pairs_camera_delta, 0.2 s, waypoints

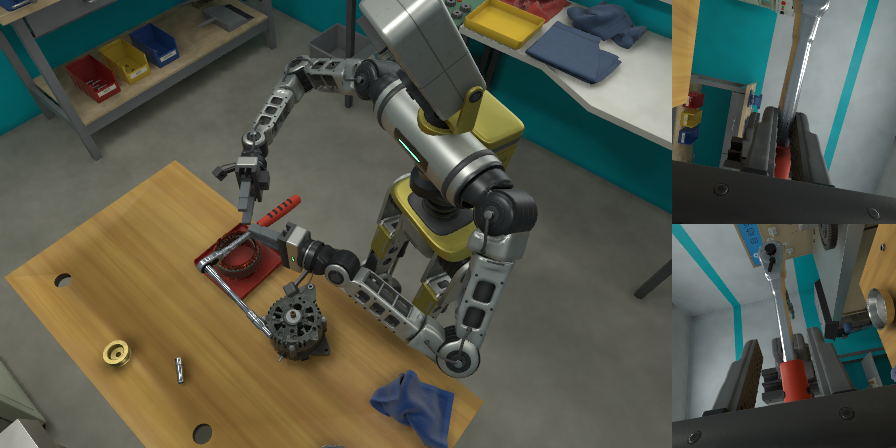R -203 -25 1052, -1 82 -58, 0 58 82, 40. L -175 17 1022, -90 -36 25, 0 -58 -82, 13. Base. Camera 1176, 0 -58 -82

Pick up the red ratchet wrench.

R: position x=+1 y=-1 z=+0 rotation rx=-0.1 ry=-0.1 rz=+0.1 | L: position x=+0 y=-1 z=-1 rotation rx=-0.1 ry=+0.2 rz=+0.0 grip=-13 | base forward=+13 left=+1 turn_left=+5.0
